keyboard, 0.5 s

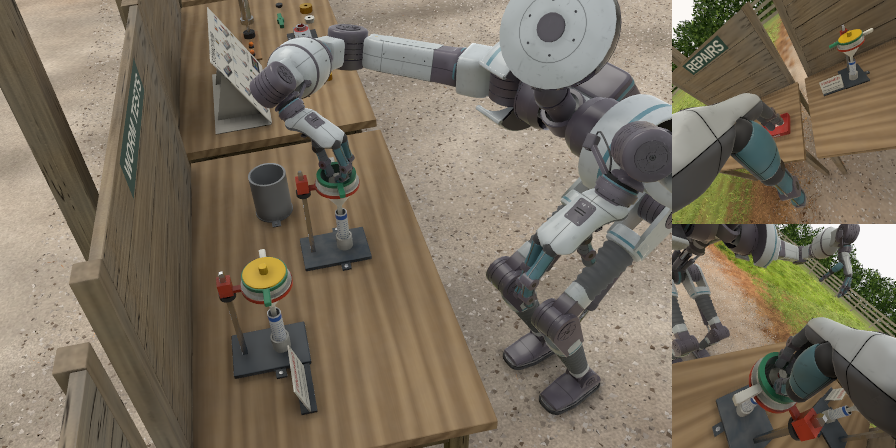R -99 966 1280, 10 99 -9, 75 -14 -65, 18, tips 22 38 153, 34 77 155, 9 77 154. L 291 852 789, 0 100 0, 88 0 48, 119, tips 21 14 152, 30 -130 154, 6 -130 154. Base. Camera 1219, -7 66 75, 99 10 0

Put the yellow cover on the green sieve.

R> a3 r41 w25 z8 thumb 0 -4 0 index -1 5 0 middle 0 5 0
